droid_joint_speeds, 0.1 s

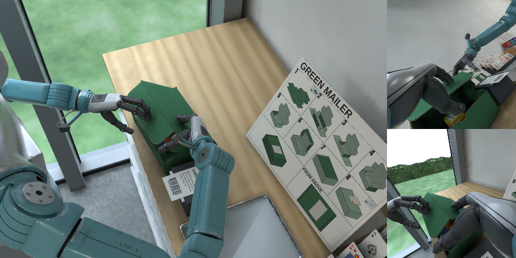R joints 57 54 -62 104 107 -41 17, 462 -101 977, -36 70 -62, 89 45 0, 96, tips 15 -9 124, 21 102 126, 4 104 125. L joints 17 36 -48 126 1 -18 39, 414 -1 957, 43 -64 -64, -51 41 -75, 64, tips 16 -10 125, 21 -87 126, 4 -90 125. Torso joints 316. Base. Camera 70 -698 1908, 38 49 -79, 79 -62 -1

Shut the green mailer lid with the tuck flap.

[-0.03, 0.02, -0.01, 0.05, -0.03, 0.04, 0.02, 0.00, 0.000, 0.000, 0.000, 0.000, 0.000, 0.000, 0.010, -0.014, -0.001, -0.45, -0.41, 0.25, -0.09, -0.04, 0.13, 0.21, 0.41, 0.000, -0.015, 0.003, 0.000, 0.015, 0.004, -0.001, 0.019, 0.001, 0.000, 0.000, 0.000, 0.00]
